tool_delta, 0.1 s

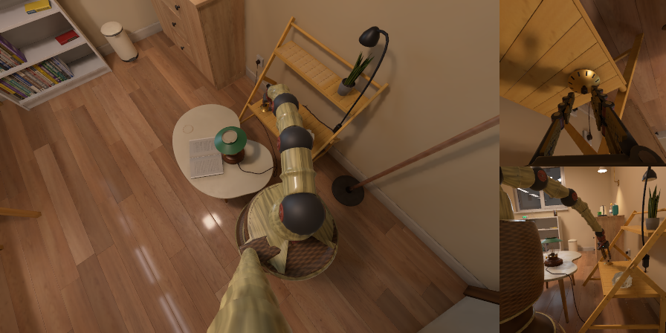R 137 1095 961, -3 89 46, -100 -1 -5, 36. Base. Camera 1182, 0 93 37, 100 0 0

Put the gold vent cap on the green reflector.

R500500499 B500500500
